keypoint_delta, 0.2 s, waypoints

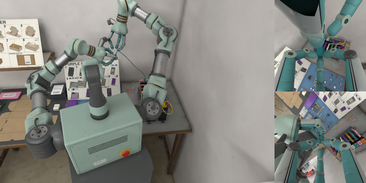R -117 492 960, -25 96 -13, 91 28 32, 25, tips 0 -20 147, 18 10 146, -18 10 147. L -129 567 953, 73 54 41, 66 -42 -62, 12, tips 0 16 132, 13 -9 132, -8 -5 129. Base. Camera 1002, 1 66 75, 100 -2 0

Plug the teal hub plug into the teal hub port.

R500502499495499500504502503t500500500i501500501m500500500 L499500499492504507507494493t500497498i497506497m499499501 B500500500
